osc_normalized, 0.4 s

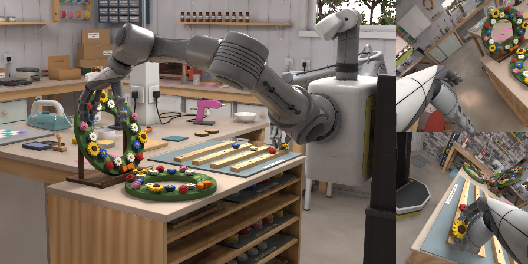R 494 -532 908, 0 0 -100, 19 98 0, 39, tips 14 23 133, 26 77 135, 7 78 135, -11 44 69. L 523 496 1152, 0 0 -100, -100 0 0, 104, tips 9 10 133, 25 -112 135, 6 -113 135, -11 -113 131. Base. Camera -546 1704 1421, 53 -82 -19, -84 -54 1

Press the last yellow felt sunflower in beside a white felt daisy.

[0.008, 0.051, 0.227, 0.000, 0.000, 0.000, 0.55, 0.003, 0.026, -0.008, 0.000, -0.024, -0.002, -0.001, -0.024, -0.003, 0.000, 0.003, -0.025, 0.000, 0.000, 0.000, 0.000, 0.000, 0.000, -1.00, 0.000, 0.000, 0.000, 0.000, 0.000, 0.000, 0.000, 0.000, 0.000, 0.000, 0.000, 0.000, 0.000, 0.000, 0.000]
